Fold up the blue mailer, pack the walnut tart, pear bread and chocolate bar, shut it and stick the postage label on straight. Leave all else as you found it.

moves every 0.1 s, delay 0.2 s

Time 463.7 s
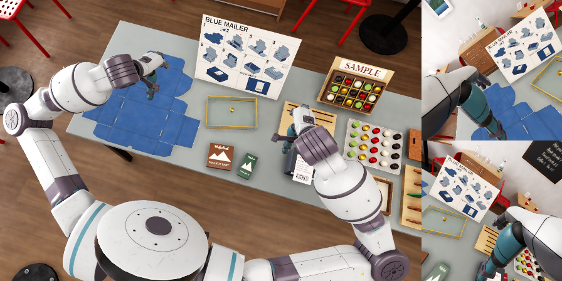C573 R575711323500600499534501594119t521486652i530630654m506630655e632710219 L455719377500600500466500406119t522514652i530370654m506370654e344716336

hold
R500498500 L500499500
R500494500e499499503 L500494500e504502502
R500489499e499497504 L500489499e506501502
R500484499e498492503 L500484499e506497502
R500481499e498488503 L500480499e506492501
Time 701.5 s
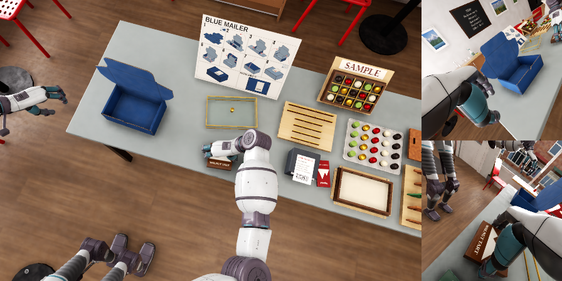C573 R517779317500600500402500518108t522494654i530621655m506623655e528709207 L351740361519597518429526435045t522475653i530410654m506409654e244729260

Rt500527503i500482502m500493500
Rm500493500
Rt501526502
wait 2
R500491500
R499479500
R500462500
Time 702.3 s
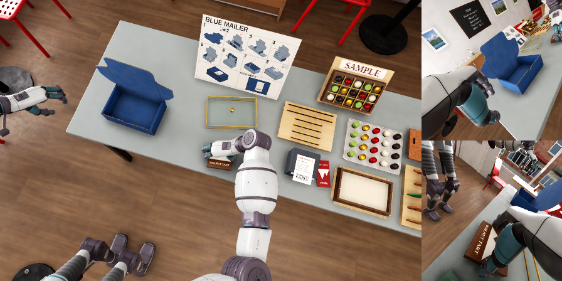C573 R516778317500600500402500518105t521496654i530621655m506622655e528709207 L351740361519597518429526435045t522475653i530410654m506409654e244729260

R499451500
R495446502
R488450505500501500500e508483503
R477459511500502500500
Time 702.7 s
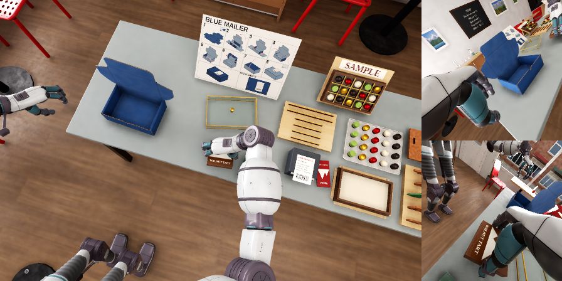C573 R516762317500600500402500519105t521496654i530621655m506622655e532703206 L351740361519596518429526435045t522475653i530410654m506409654e244729260

R465470517500503500500
R456484521499503500500
R453493523500504500500
R453498524500504501500
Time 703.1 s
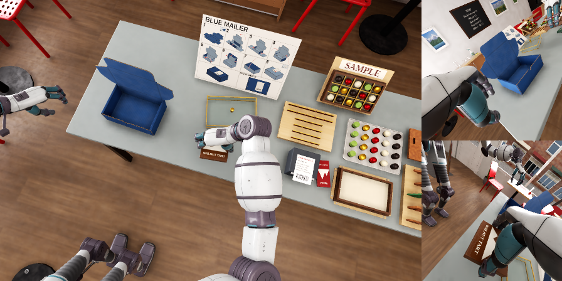C573 R505746322500600500402500522105t521496654i530621655m506622655e531701211 L351740361519597518429526435045t522475653i530410654m506409654e244729260

R453500524500503501500
R452501524501503500500e486509525
R452501524501504500500e486508524
R452500523501504500500e484509525
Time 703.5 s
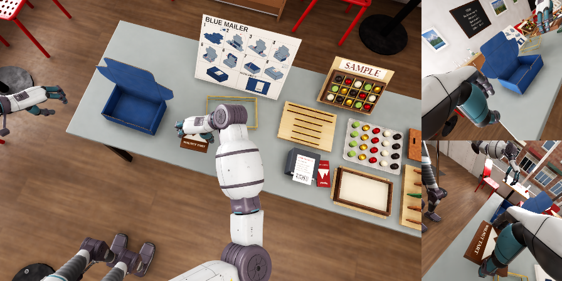C573 R483746334500600499404500527105t521496654i530621655m506622655e526706222 L351740361519597518429526435045t522475653i530410654m506409654e244729260

R452500523501503500500e481510527
R452499524501503500500e480509528
R452500524501503501500e479508528
R452502523501503501500
